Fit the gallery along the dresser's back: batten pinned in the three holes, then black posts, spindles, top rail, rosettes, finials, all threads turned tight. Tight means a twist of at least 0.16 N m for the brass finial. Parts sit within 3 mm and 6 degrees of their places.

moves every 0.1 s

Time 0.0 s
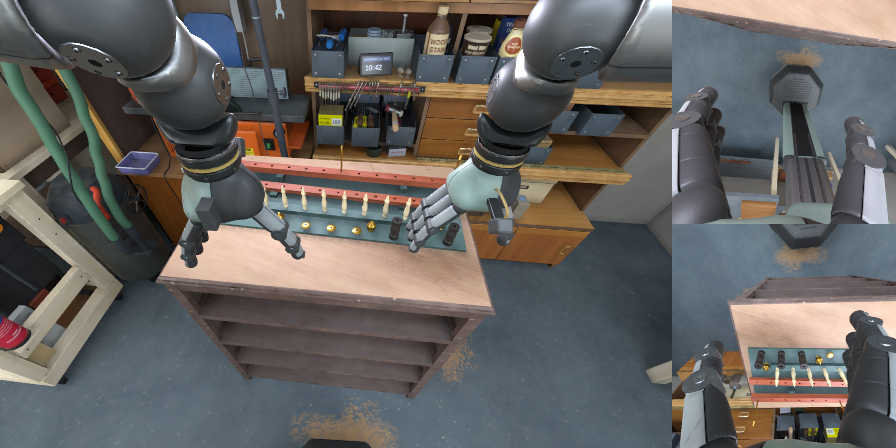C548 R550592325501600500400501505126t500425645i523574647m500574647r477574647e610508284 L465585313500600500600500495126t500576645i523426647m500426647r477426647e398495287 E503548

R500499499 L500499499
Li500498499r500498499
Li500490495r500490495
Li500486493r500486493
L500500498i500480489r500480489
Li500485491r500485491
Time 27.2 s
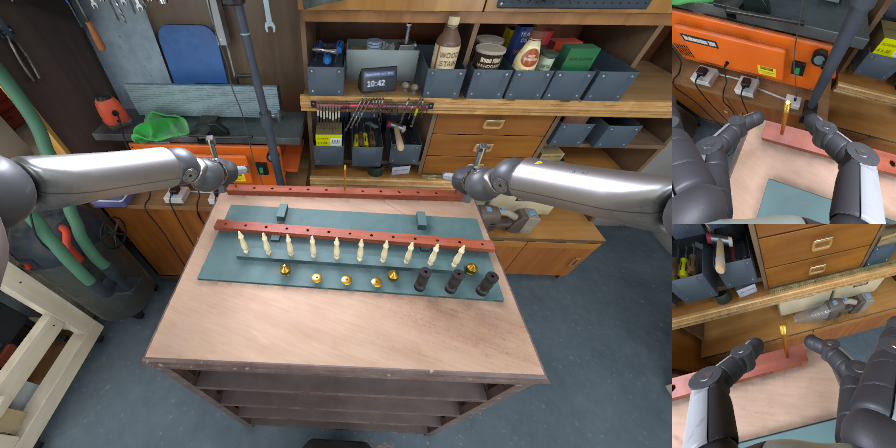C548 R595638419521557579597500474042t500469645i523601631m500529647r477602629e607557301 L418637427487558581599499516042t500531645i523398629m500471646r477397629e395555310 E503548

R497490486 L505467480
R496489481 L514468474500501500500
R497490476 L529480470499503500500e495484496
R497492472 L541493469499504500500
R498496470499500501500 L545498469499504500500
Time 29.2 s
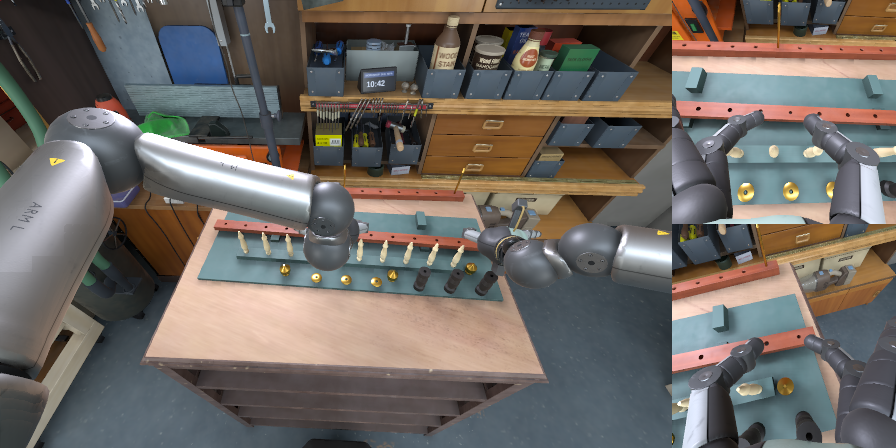C548 R589631357520561577597501474042t500469645i523601631m500529647r477602629e637551267 L504626363512561578599499485042t500531645i523398629m500471646r477397629e429550323 E503548

R497497468 L544498469500505500500e564471501
R497497468 L543499469499504500500e566468494
R497498469499499500500 L542499469499504500500e565469487
R496498468 L542499468499504500500e560475483
R496497469 L541499468499504500500e554482480
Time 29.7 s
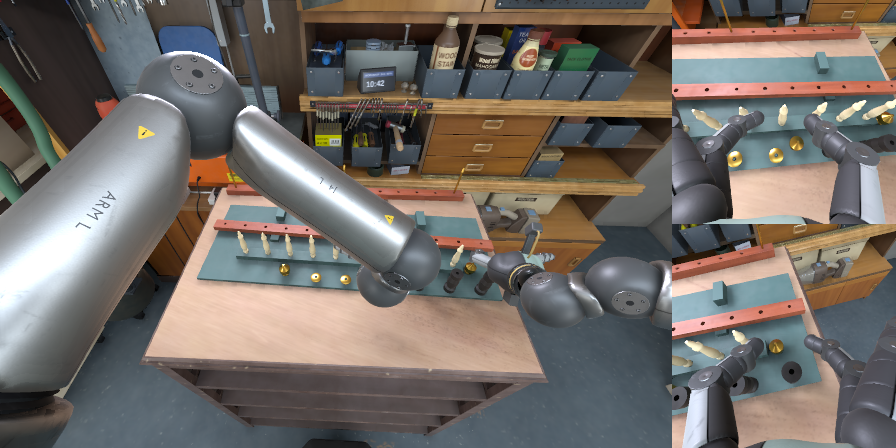C548 R587631340519562576597501475042t500469645i523601631m500529647r477602629e640553255 L528626347518562576597499477042t500531645i523398629m500471646r477397629e463534319 E503548

R495501471e507510475 L542500468499505500500e548491481
R496507475499500501500e506512474 L542500469499505500500
R498511481 L536508474499504500500
R498513490 L526523482500503500500e521530495
R499513496 L514529491e507541503
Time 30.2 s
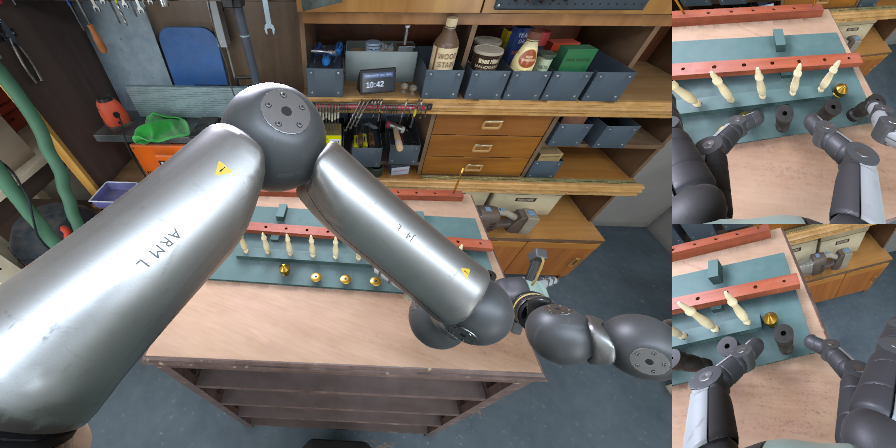C548 R586636331519563575597501475042t500469645i523601631m500529647r477602629e642558245 L547633335523563574595500470042t500531645i523398629m500471646r477397629e483538311 E503548

R499509500 L504525498e500533504
R498505501 L499515500e500518502
L498505499
L499500497
hold
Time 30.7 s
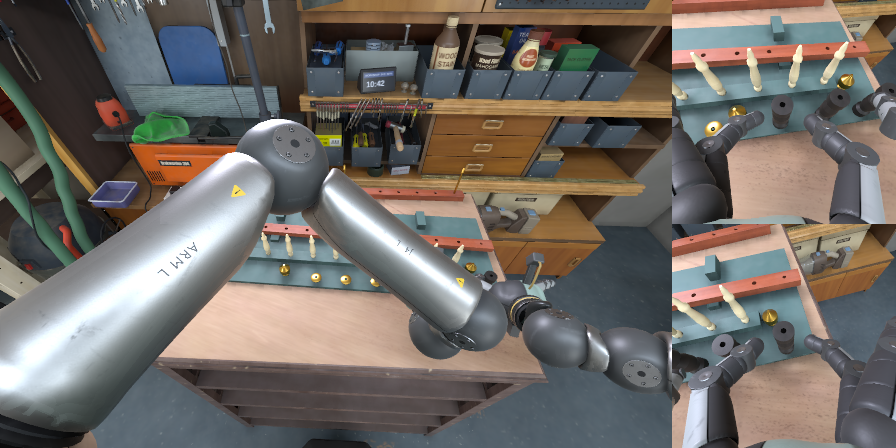C548 R586638331518563576597501475042t500469645i523601631m500529647r477602629e643559246 L547639334524562574595500470042t500531645i523398629m500471646r477397629e484547312 E503548

hold
L499499500
hold
R498499499
R498499498
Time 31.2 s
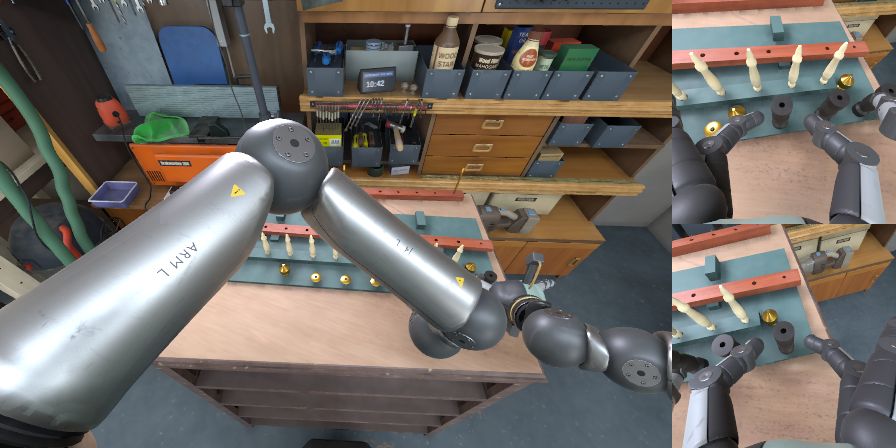C548 R586638331518563576597501475042t500469645i523601631m500529647r477602629e642559246 L547639334524563574595499470042t500531645i523398629m500471646r477397629e484547312 E503548

R498499498
hold
hold
R500504504 L500503505
R502508509500500499500 L501508510e493512505
R502509511 L500510512e489518508
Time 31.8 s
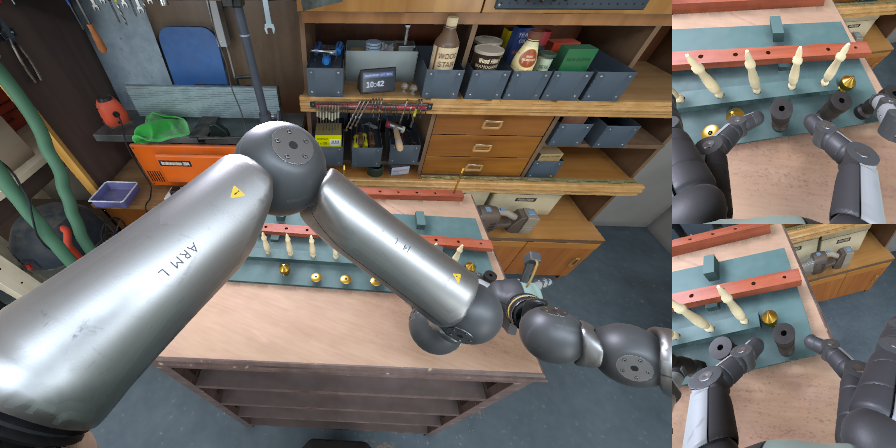C548 R586640334519563576597501475042t500469645i523601631m500529647r477602629e642560249 L548640337523562574595500470042t500531645i523398629m500471646r477397629e483550313 E503548

R502508510 L500509512499500501500e487519507
R501505505 L500504506e493510504
Le498503502
hold
hold
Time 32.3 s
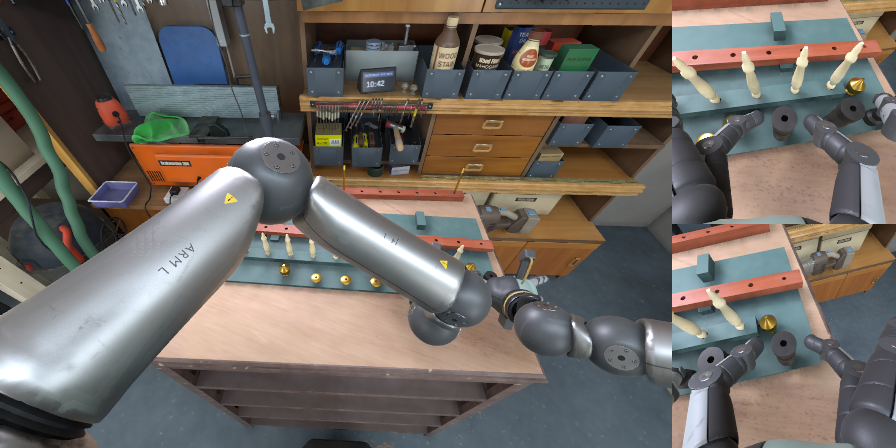C548 R587642336519563576597501475042t500469645i523601631m500529647r477602629e641560251 L549643340523563574595500470042t500531645i523398629m500471646r477397629e479554314 E503548

hold
hold
L497499500
L497499500
hold
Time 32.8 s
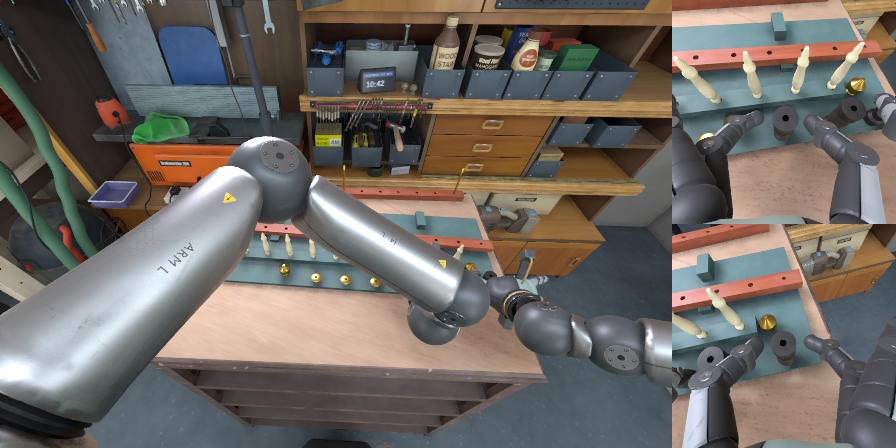C548 R587642336519563575597501475042t500469645i523601631m500529647r477602629e641560251 L548643340523563574595500470042t500531645i523398629m500471646r477397629e479554314 E503548

hold
Rt500502500i500502498m500497500 Lt500498500m500501500
Rt500506500m500494500 Lt500495500m500505500
Lt500495500
Rt500506500m500494500 Lt500495500m500505500
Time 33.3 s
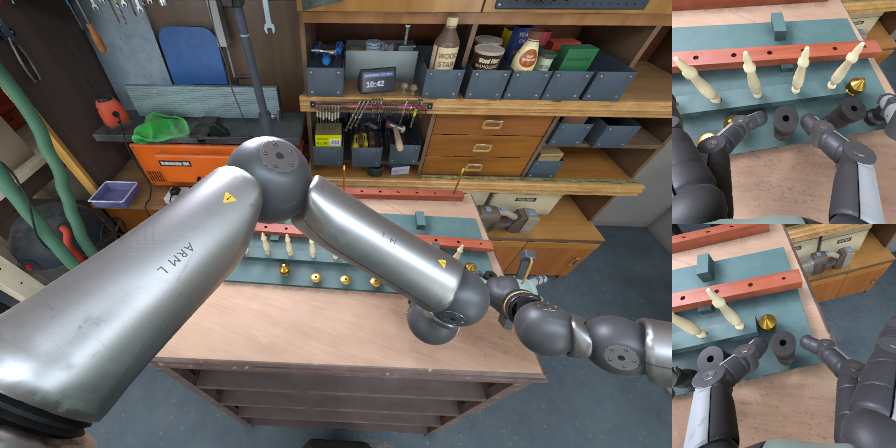C548 R587642336519563576597501475032t500474645i523600631m500524647r477602629e641560251 L548643340523563574595500470034t500527645i523398629m500475646r477397629e479554315 E503548

Rt500506500m500494500 Lt500495500m500505500
Rt500506500m500494500 Lt500495500m500505500
Rt500506500m500494500 Lt500495500m500505500
Rt500501499m500498499 Lt500495500m500505500
Rt500505498i500502498m500491497r500499501 Lt500495500m500505500
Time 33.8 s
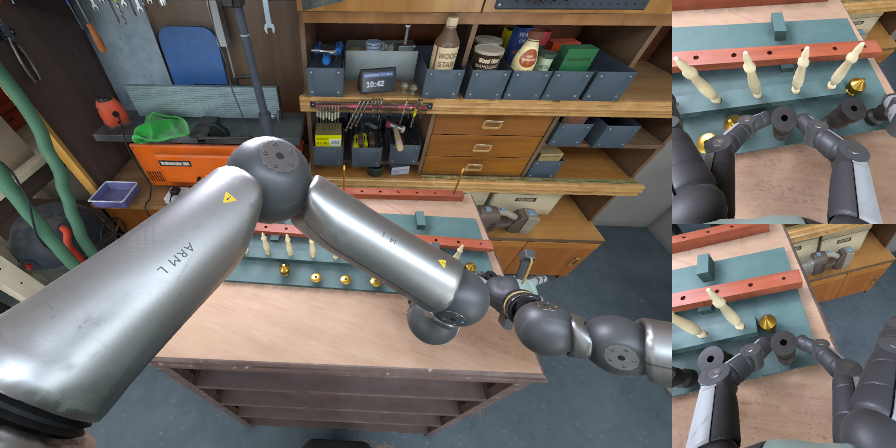C548 R587642336519563576597501475023t500479645i523600632m500519647r477602629e641560251 L548643340523563574595500470023t500521645i523398629m500481647r477397629e479554315 E503548

Rt500509496i500498501m500484493r500494505 Lt500496499i500501501m500506498
Rt500513495i500495504m500479491 Lt500491497i500505504m500514495r500503503
Ri500494505m500481492r500494505 Lt500487495i500506505m500520492r500507506
Ri500496503r500494505 L499498499i500506505m500518492r500508506
R499495499i500497502m500481492r500493505 L498490499t500486495i500506505m500520492r500507506
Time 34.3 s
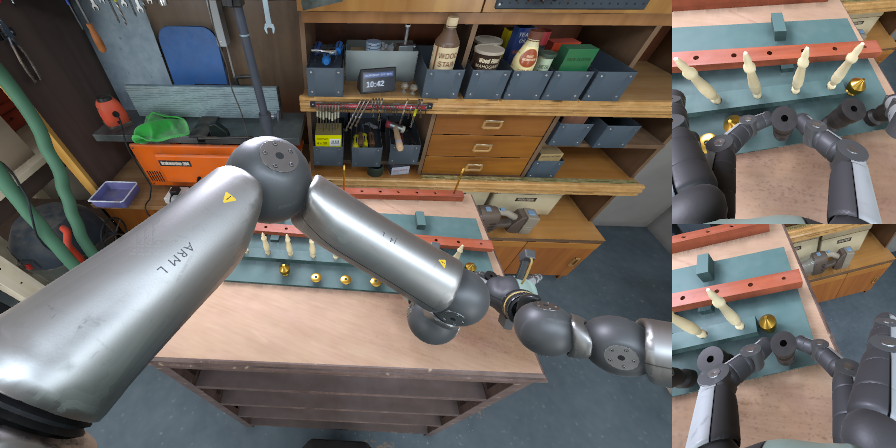C548 R587642336519563575597501475020t500480644i523592638m500518646r477594636e641560251 L548643340523563574595500470020t500520645i523404634m500482646r477405635e479554315 E503548

R499491499i500497502r500493505 L498480499i500507505r500506505
R499487498 L499469498i500507505r500507504
R498484499i500497502r500495503 L498462498i500507504r500505503
R499480503 L499460498i500507504e499466497
R500479508 L497460500i500507504e501456493
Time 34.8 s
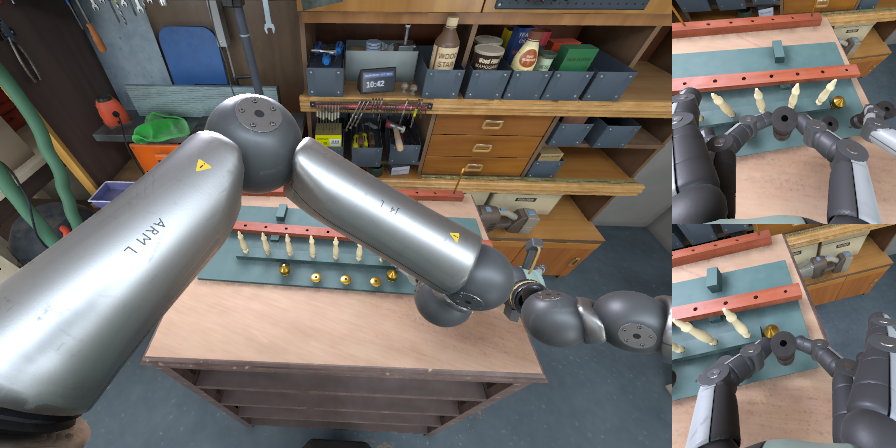C548 R587634338519563576597501475020t500480644i523588641m500518646r477586642e642558249 L548625340523563574595500470019t500520645i523414641m500483646r477416643e477543315 E503548

R501482516r500497502 L489465505500499500500i500507504e496453492
R502486523 L479471512500498500500e488457494
R501489527 L466482521500497500500e475471502
R500491528r500500499 L456492527500496500500
R500490529 L451496529500495500500
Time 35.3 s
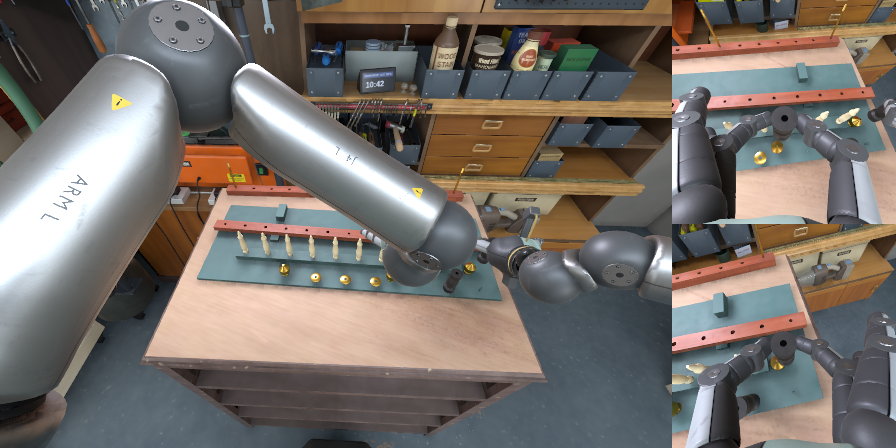C548 R589628351519563576597501475020t500480644i523588641m500518646r477583643e639554259 L532614350519563575597500475019t500520645i523420645m500483646r477416643e466524315 E503548

R500490527r500499500 L452497528500495500500
R501489526r500496502 L453497528500495500500
R502490526r500494503 L454497527501496500500
R502490527 L454497527501496500500e453504505
R501490527 L453497528500495500500e453506503
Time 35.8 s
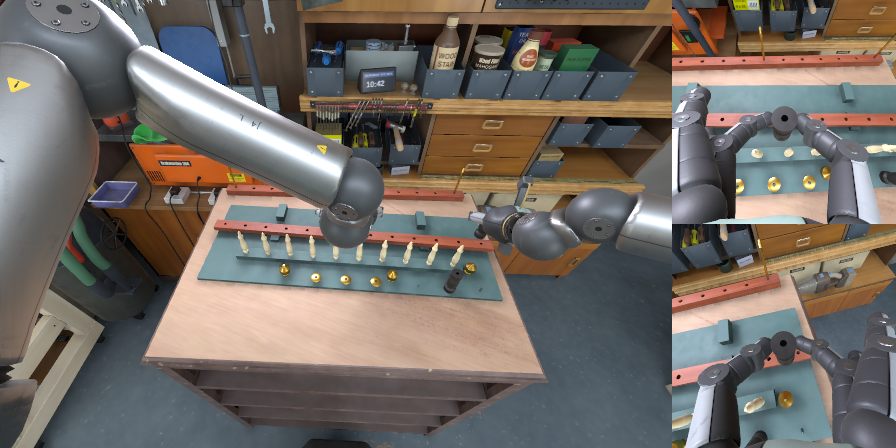C548 R590623366519563575597501475020t500480644i523588641m500518646r477578645e636551267 L507613366513563577599500484019t500520645i523420645m500483646r477416643e442523319 E503548

R500490527 L453497528500495500500e455503499
R501489527 L452497528500495500500e457501496
R501490526 L453497527500496500500e460501494
R501489527501500499500 L453496528500496500500
R501490526 L453496527500496500500
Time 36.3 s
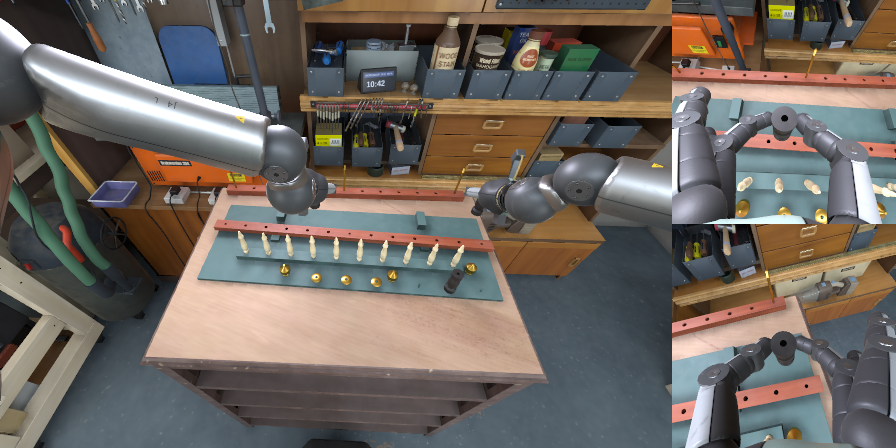C548 R592618382519562576597500475020t500480644i523588641m500518646r477578645e632549276 L482612381506563577600500492019t500520645i523420645m500483646r477416643e419523316 E503548

R502490527 L452496528501495500500
R501490527 L454497527501495500500
R501490526 L454497527500496500500e468514491
R502490527 L452496528500496500500e468516490
R501490526 L453497527500495500500
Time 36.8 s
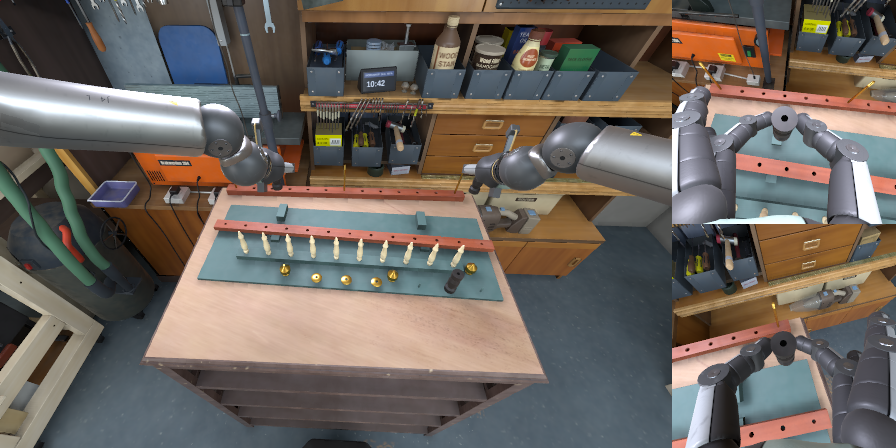C548 R594614397519563576597500475020t500480644i523587641m500518646r477578645e626548284 L457611397499563577600500501019t500520645i523420645m500483646r477416643e401528310 E503548

R501489527 L453497527501495500500e479513492
R501490526500499500500 L454497526501496500500e480517493
R502491526 L453497527500496500500e485513494
R502492527 L453496528500495500500
R501497525 L454496527500495500500
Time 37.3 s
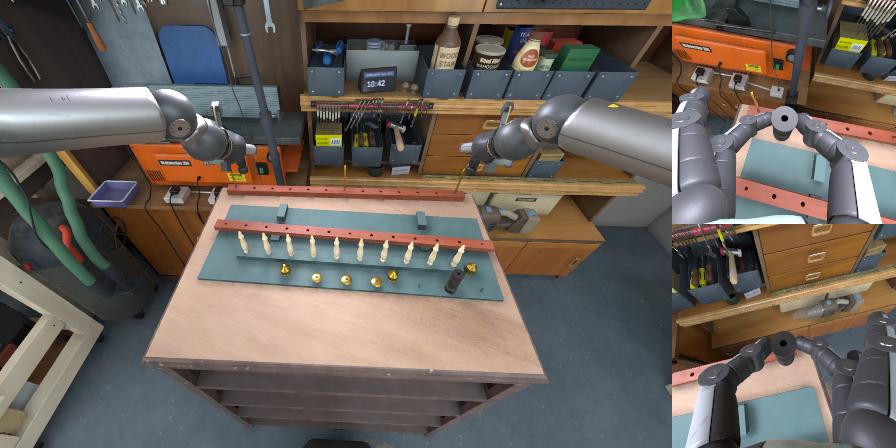C548 R595609413519563576597500476020t500480644i523587641m500518646r477578645e618546292 L432610413492563577600501510019t500520645i523420645m500483646r477416643e391533306 E503548

R501502522501500499500 L456497527500496500500
R501504518 L462501529501496500500
R501505513 L472506529501497501500
R501505508 L485508524
R501503504 L497507516
